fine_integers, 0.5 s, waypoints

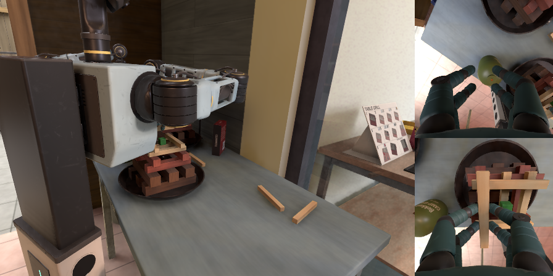R 317 63 1061, 0 0 -100, -41 -91 0, 11, tips 19 -14 130, 19 13 131, -19 14 131, -19 -14 131. L 401 362 1118, 0 0 -100, 26 -97 0, 27, tips 18 21 131, 19 -22 131, -19 -22 131, -19 22 131. Base. Camera -321 -558 1321, 81 49 -32, 53 -85 5
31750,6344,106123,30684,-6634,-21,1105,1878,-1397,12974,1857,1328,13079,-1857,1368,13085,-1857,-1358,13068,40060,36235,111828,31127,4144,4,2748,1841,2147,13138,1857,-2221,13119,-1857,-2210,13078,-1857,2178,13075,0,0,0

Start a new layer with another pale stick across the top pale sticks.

31712,6208,104310,30646,-6766,-33,0,1877,671,11889,1857,-1974,10963,-1857,-1950,10942,-1857,1939,10940,40059,36247,111826,31136,4144,5,2757,1842,2142,13141,1857,-2205,13112,-1857,-2253,13076,-1857,2165,13077,2,-5,1
